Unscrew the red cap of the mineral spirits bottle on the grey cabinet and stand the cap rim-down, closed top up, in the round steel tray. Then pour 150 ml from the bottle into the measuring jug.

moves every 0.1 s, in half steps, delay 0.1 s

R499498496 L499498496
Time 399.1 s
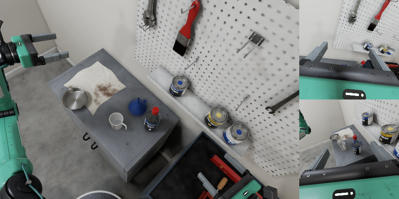C562 R569659276449532580585505552110e599714175 L440633368582522552556481420110e364707334

R499494496 L499494496
R499486497e499488502 L499484496e500486500
R499474497e499474502 L499470497e502474501
R499460496e499464502 L499460496e500462500
R499450496e501456504 L499452496e494452498
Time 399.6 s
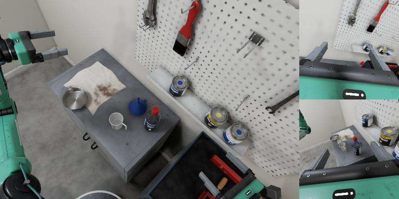C562 R569655277449532580585505552110e599711175 L440628368582522552556481420110e364704334

R499444496e502450507 L499444496e492444499
R499454496e501458503 L499452496e497454501
R501464496e499466502 L499462496e502466501
R501464498e499466502 L501462496e500464500
R499464497e499464502 L501462496e500464500
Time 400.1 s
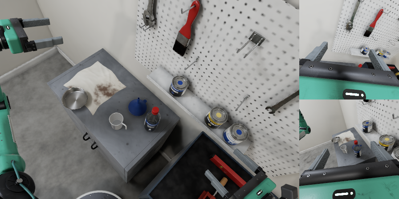C562 R569644276449532580585505552110e599699176 L440617368582522552556480420110e363691334

R499460496e499462502 L499460496e500462500
R499458496e499462502 L499460496e500462500
R499458496e499462502 L499458496e500462500
R499462496e498464499 L499460496e500464500
R499460496e500460500 L499458496e500460500
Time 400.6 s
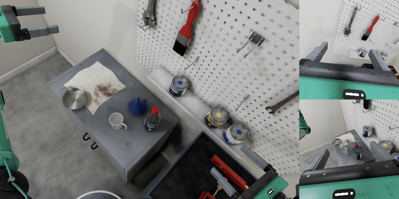C562 R569632276449532580585505552110e599689176 L440605368582522552556481420110e363680334

R499458496e499460502 L499458496e500460500
R499460496e499462502 L499460496e500462500
R499466497e498468499 L499466496e504470499
R501478498e497476497 L499476496e508482501
hold
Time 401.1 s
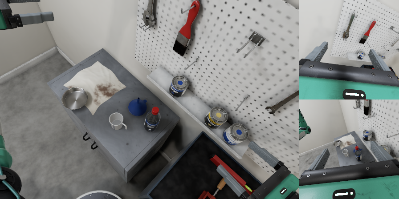C562 R569622277449532580585505552110e599678175 L440595368582522552556481420110e363670334

R499498496
hold
R499496496
hold
L502502494
L513522492502504501500
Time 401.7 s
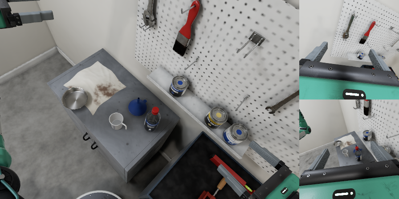C562 R569622277449532580585505552110e599677175 L440595368582522552556481420110e364670334

L525546489503510503500
L539570486505514504500
L546584482505516504486
L551594480504518506500
L551596480506516506500
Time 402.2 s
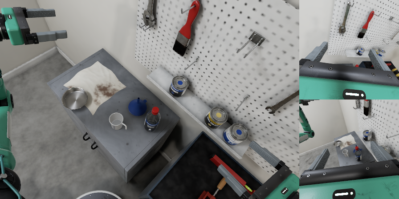C562 R569622277449532580585505552110e599677175 L448610366587523545549484414101e372685332

L554598478507516504500
L554598478505516504500
L553596480504514506500
L556598479504512506500
L556598479502510505500e525564447
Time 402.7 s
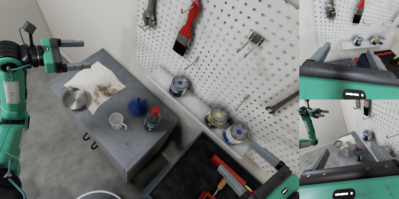C562 R569622276449532580585505552110e599677175 L463638361591525533536491407096e380707321

L556596479502510505500e525560445
L558596480502508505500
L558596480502506505500
L556596479503504503500
L555594481501504503500
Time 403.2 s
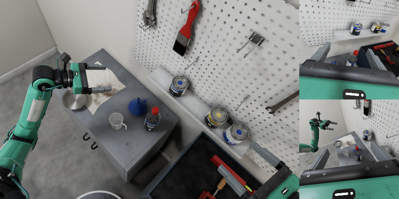C562 R570622276449532580585505552110e599677175 L479665356592528526528495404096e385723305

L557594482501502504500
L560594480501502504500e526536450
L560594480501502503500e528534448
L557592482501502503500e527528452
L555592481502502505500e526524454
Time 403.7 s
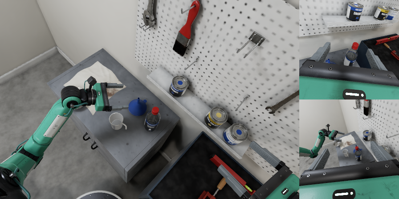C562 R570622276449532580585505552110e599677175 L496692351592531524526497403096e391733290

L555590481e526520460
L550584483501500503500e524518466
L543574485501500503500e524514472
L536560487501502503500e524510481
L529544491e519506488
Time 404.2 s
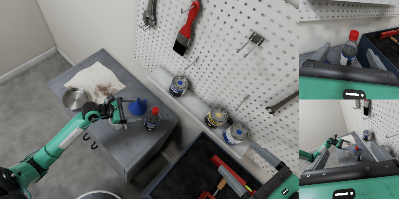C562 R570622276449532580585505552110e599677175 L511716346591533523525500403096e397739279

L515524494
hold
hold
hold
hold
hold
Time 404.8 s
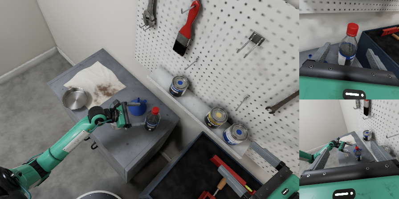C562 R570622276449532580585505552110e599677175 L515723345591534523524500403096e399740277

L496496499
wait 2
L500500500
L512514502
L526532505
L540546507
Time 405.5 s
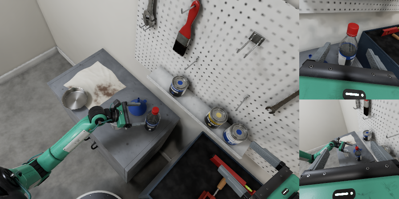C562 R570622276449532580585505552110e599677175 L516724345591534523524500403096e400740277

L547556510500500500496
L549560511
L547558510500498500496
L542552508
L536544506500500500496
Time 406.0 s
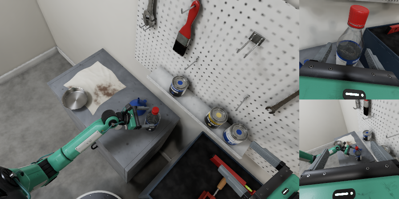C562 R570622276449532580585505552110e599677175 L527738347591534523524500403088e409741277

L528534505
L520526505500500500496
L510514501
L500504500500500500496
hold
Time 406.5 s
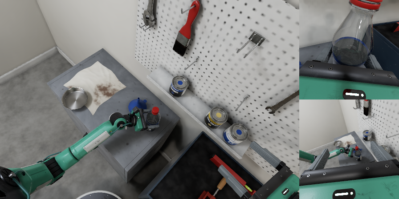C562 R570622276449532580585505552110e599677175 L536749349591534523524500403080e414741279

L496498501500500500496
hold
L498498499500500500496
hold
L498498499502500501496
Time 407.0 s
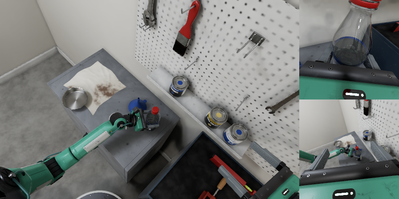C562 R570622276449532580585505552110e599677175 L536748349591534523524500403071e414741279

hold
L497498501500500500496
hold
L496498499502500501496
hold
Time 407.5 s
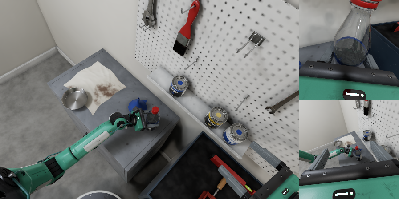C562 R570622276449532580585505552110e599677175 L536748349591534522524500403067e414741279

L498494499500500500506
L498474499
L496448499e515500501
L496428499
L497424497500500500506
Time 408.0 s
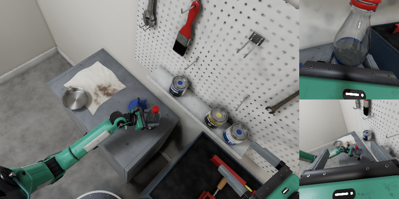C562 R570622276449532580585505552110e599677175 L536746349591534523524500403067e415741279

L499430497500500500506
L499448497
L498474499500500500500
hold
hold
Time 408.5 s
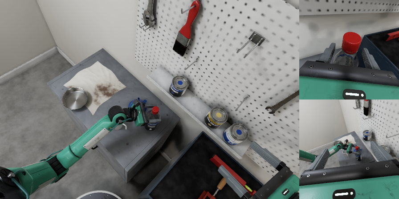C562 R570622276449532580585505552110e599677175 L536728349591534523524500403071e418740281

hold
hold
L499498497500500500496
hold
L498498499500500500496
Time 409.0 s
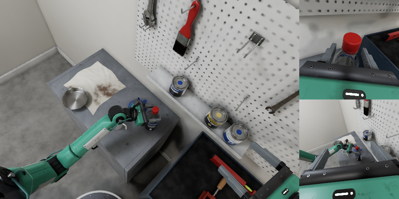C562 R570622276449532580585505552110e599677175 L536728349591534523524500403063e418740281

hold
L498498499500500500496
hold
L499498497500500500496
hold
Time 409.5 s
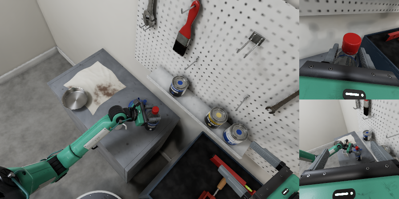C562 R570622276449532580585505552110e599677175 L536728349591534523524500403055e418740281

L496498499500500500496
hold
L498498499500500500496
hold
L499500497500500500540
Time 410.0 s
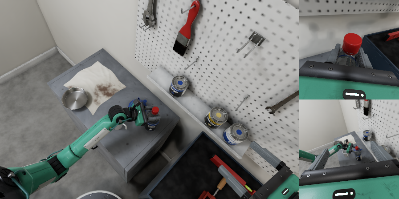C562 R570622276449532580585505552110e599677175 L536728349591534523524500403046e418740281

L496500499501500498540
L496498499501500498540
L498496499500500500522
hold
L498498499
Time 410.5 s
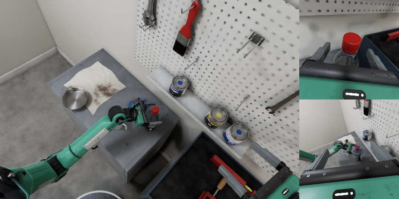C562 R570622276449532580585505552110e599677175 L536728349591534523524500403096e418740281

L498502499
L498516499
L498534499
L497548501
L499556502500500500496
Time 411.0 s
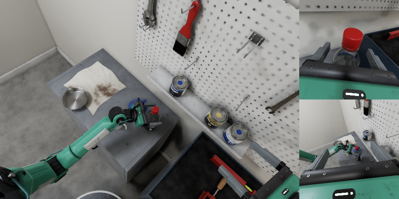C562 R570622276449532580585505552110e599677175 L536732349591534523524500403096e417740280

L500556500
L498548499500500500496
L498538499500500500496
L500528500500500500496
L498516499500500500496
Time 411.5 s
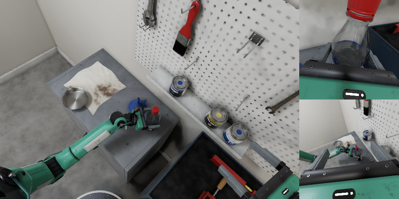C562 R570622276449532580585505552110e599677175 L537746349591534523524500403088e414741279

L498504499500500500496
L498498499500500500496
L498498499500500500496
L496498499500500500496
L498498499500500500496
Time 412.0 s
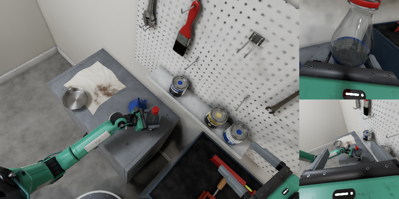C562 R570622276449532580585505552110e599677175 L537749349591534523524500403078e414740279

L498498499500500500496
L498498499500500500496
hold
L498498499500500500496
hold
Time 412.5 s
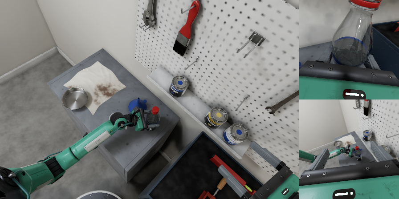C562 R570622276449532580585505552110e599677175 L537749349591534523524500403071e414740279

L498498499500500500496
L498494499
L498474499
L496448499501500498496
L496426499e518498502
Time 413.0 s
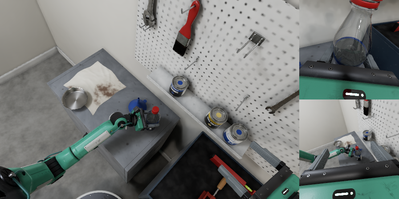C562 R570622276449532580585505552110e599677175 L537747349591535522524500403067e414741279

L497420497500500500496e521498505
L499426496
L499444497
L498468499
hold
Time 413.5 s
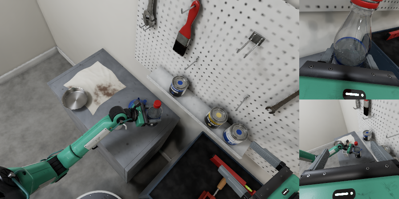C562 R570622276449532580585505552110e599677175 L537730349591535523524500403065e418740281

hold
hold
hold
hold
hold
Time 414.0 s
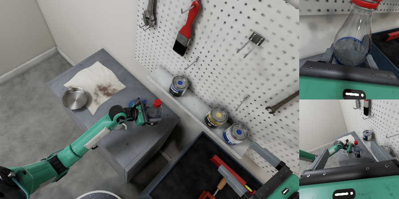C562 R570622276449532580585505552110e599677175 L537729349591535523524500403065e418740281

L497496497
hold
hold
hold
R484516509503498499500 L479488493501504498500
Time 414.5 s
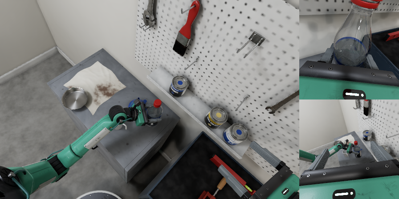C562 R570622276449532580585505552110e599677175 L537729349591535523524500403065e418740281

R473536523503496497500 L458482486501510498500
R460552535503494497500 L439474481502520501500
R452564541505492498500 L429464478502528501500
R446574545506492496500 L429450471500538500500e432470557
R446578547506490496500 L438440464500548500500e446464564
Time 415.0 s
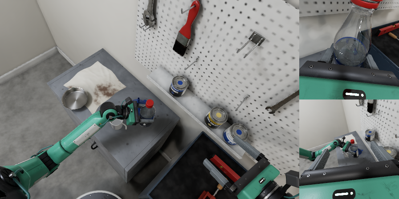C562 R563633283446531578583502556110e595684178 L525724346593534510511500401066e405737287

R448580548505490498500 L453438458503550499500e467464565
R450584546504490499500 L466442457503546499500
R452584543504490499500 L477450456502540501500
R452584541506490500500 L482458460502534501500
R450586540506490502500 L485466465501528498500
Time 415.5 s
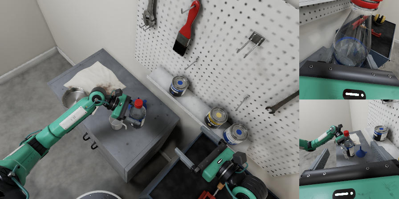C562 R549656297440528574577498564110e586699184 L514710335589534471470500405066e396729302

R450584540503490503486 L488474475501522498500
R453586539503490503500 L493484485
R455588538503490503500 L498492493500504500500
R453588537502490505500e447544524 L499494496
R454586535502490505500e444542527
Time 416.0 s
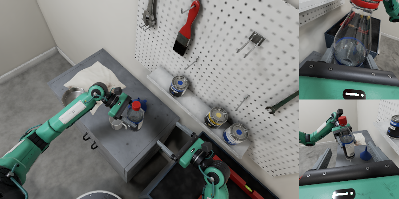C562 R536681309432524569571497571096e574712189 L512705330584534457455500411066e396726306

R457582532501490504500
R462574529501492504500
R468562525502494505500
R473554518501494504500
R481542512501494503500
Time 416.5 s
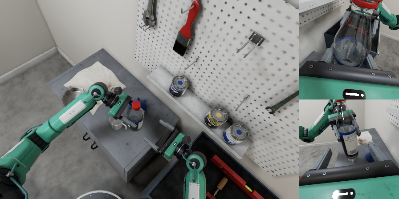C562 R525703319425519563564499577096e561721195 L511705330584534457455500411065e396726306

R484530509501496503500
R490514503
hold
R501498496
hold
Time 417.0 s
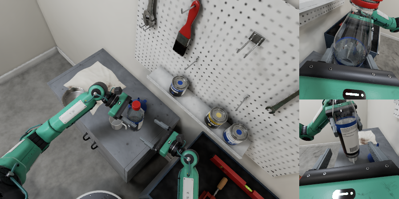C562 R521710321423517561562500578096e557723198 L511705330584534457455500411065e396726306

hold
hold
R500496494
R500494494 L501494496
R500496494 L502494494
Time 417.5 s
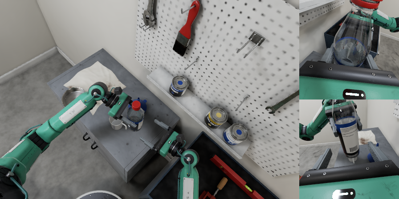C562 R521710321423517561562500578096e557723198 L511705330584534457455500411065e396726306

hold
hold
hold
R485504507
R469512521
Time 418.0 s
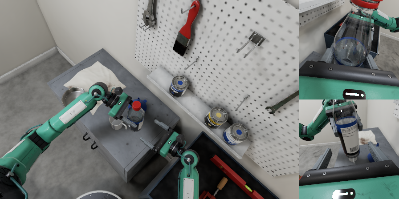C562 R521710321423517561562500578096e557723198 L512704330584534457455500411065e397726306

R455520531
R447524537500500500496
R444526540 L499496497
R446526539500500500496
R455522533500500500496
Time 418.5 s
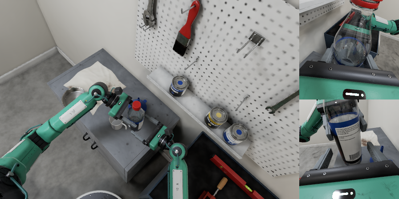C562 R509716331423517561562500579092e550723206 L512705330584534457455500411065e397726306

R459518526500500500496
R468514521500500500496e470500526
R476512515501502498496
R487504506501502498496
R496498499500500500496
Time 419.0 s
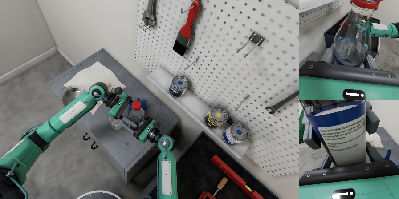C562 R499722339423517561562500578082e542723213 L512705330584534457455500411065e397726306

R501498496500500500496
R501498496500500500496
R499496496500500500496
R499496496500500500496
R499498496500500500496
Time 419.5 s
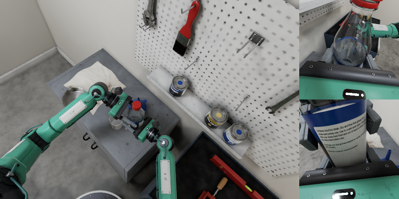C562 R499722339423518561562500578072e542723213 L512705330584534457455500411065e397726306

R499498496500500500496
R499498496502500501496
R499496496502500501496
hold
L499494496500500500506
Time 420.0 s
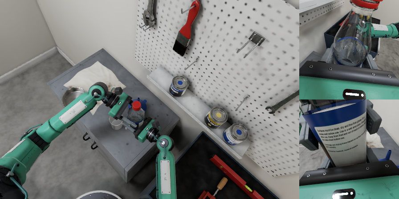C562 R499722339423517561562500578066e542724213 L512705330584534457455500411065e397726306

hold
R499498496500500500506 L499498496500500500527
hold
hold
R501492498
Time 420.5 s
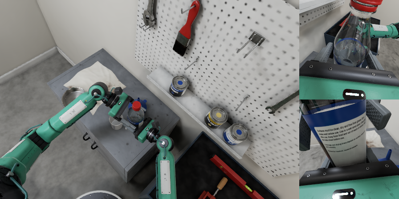C562 R499722339423517561562500578065e541724213 L512704330584534457455500411092e397726306

L497496497
L489478502
L476456509502500501500
L462436512505504504500e494472536
L455422514509510511500e497454558
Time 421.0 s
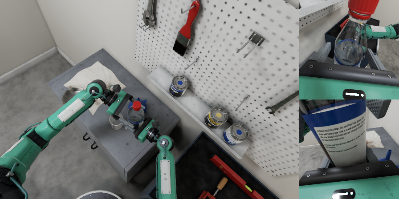C562 R499722339423517561562500578065e541724213 L510701331584534457455500411092e395724309

L456412512521524524500e510418594
L457410508532538536494e529388618
L462416506539550541500e554376614
L467424503542560538494
L480436497541570527500e563372581
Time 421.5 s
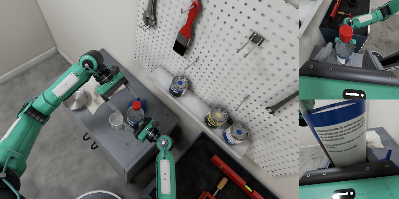C562 R499722339423517561562500578065e541723213 L498678336558563448431504428086e400701333

L492454493539580516494e545366566
L501470490533586503500e532376549
L511484487525590494494e534388535
L515492486522592493500e538392526
L519492488522592493494e536386519
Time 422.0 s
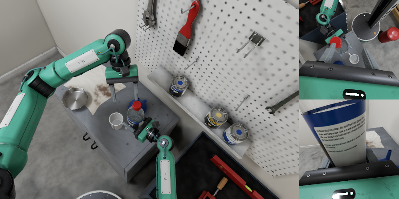C562 R499722339423517561562500578065e542724213 L496667335510586449401510498070e412668349

L519492488522592491500e538390511
Re501498504 L519494488522590491494e541406504
L520494490520586490500e543422498
L520492492520582492495e536420493
L519494494517572493500e527418490
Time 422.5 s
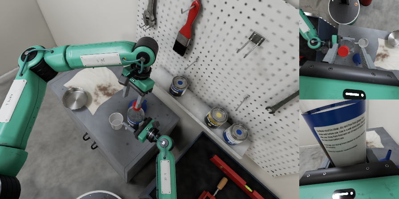C562 R499722339423517561562500578065e541723213 L501666333482594472435510575058e422640352

L516494495515560494500e521428488
L513494494512548496500e515442488
L510494495508536496500e510458491
L506496496505522498500e506476494
hold
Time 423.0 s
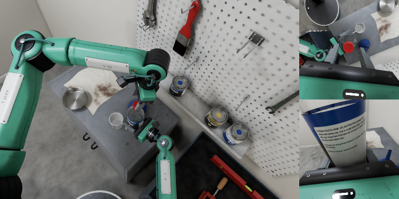C562 R499722339423517561562500578065e541724213 L506664333477597495483501599053e426622349

hold
L501496496
hold
L499514496501506498500
L499536496501514498494
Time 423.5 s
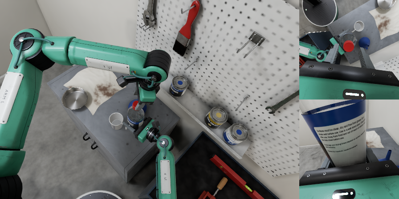C562 R499722339423517561562500578065e542724213 L506664333478597497486500599053e427621348

L499542497500516500500
L500538500500514500494
L501522498500510500500
L499506496500504500494
L500498494
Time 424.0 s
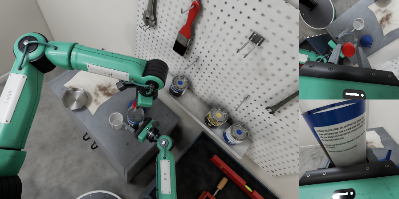C562 R499722339423517561562500578065e542724213 L506674334478598499499500600041e426626350

L500498494500500500494
hold
hold
L499498496500476500500
L499498496500450500494e500498500
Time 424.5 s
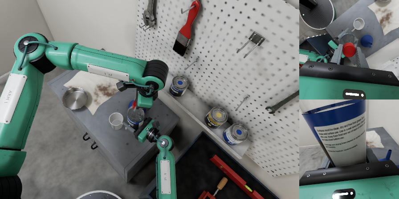C562 R499722339423517561562501578065e542724213 L506674333478598499499500600033e426626350

L499496496500424500500
L500498494500404500500
L500500494500394500500e480500502
L500498494498396499500
L500496494498398499500
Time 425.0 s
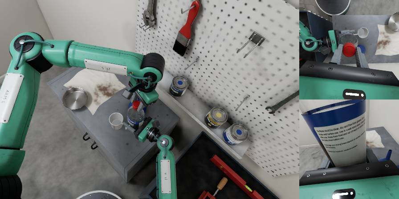C562 R499722339423518561562501579065e542723213 L506674333484598486434500575033e422625350

L502498494498398499500e470498500
L502498494498398499500
L502498494500400500500
L502498494500398500500e463494498
L501500496498398499500
